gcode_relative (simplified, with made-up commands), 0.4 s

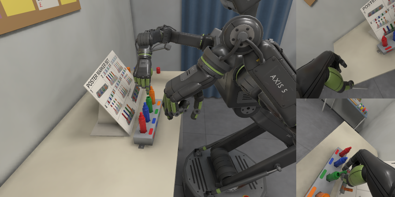R 437 52 166, 1 0 -100, 18 98 1, 0, tips 15 35 124, 16 56 126, 7 44 67, -10 42 59, -21 41 54. L 340 431 300, 0 0 -100, -100 9 0, 27, tips 15 -17 125, 15 -75 125, 6 -44 74, -10 -41 66, -21 -39 59. Base. Camera 399 817 599, 5 -85 -53, -100 0 -8

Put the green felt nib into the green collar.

T1 G91 G1 X-1.7 Y0.2 Z-17.1 A0.4 B-0.8 C0.0 S0.5
